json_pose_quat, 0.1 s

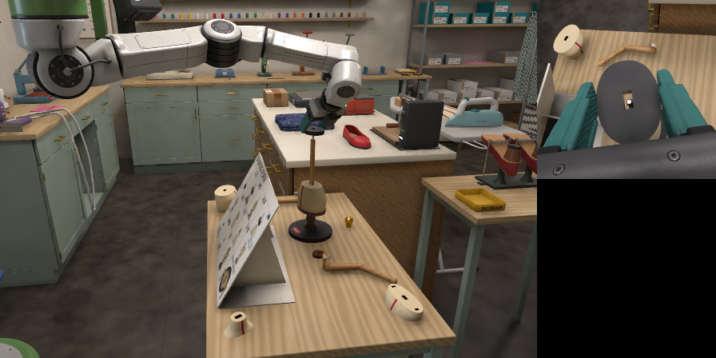R 941 248 358, -20 71 -68, 96 26 0, 58. Base. Camera 633 -954 654, 13 93 -35, 99 -14 -1
{"arm": {"position": [0.941, 0.248, 0.358], "rotation": [0.319, -0.557, -0.728, -0.241], "gripper": 0.058}, "base": [0.000, 0.000, 0.000]}

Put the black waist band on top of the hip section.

{"arm": {"position": [0.942, 0.247, 0.343], "rotation": [0.318, -0.557, -0.728, -0.242], "gripper": 0.048}}
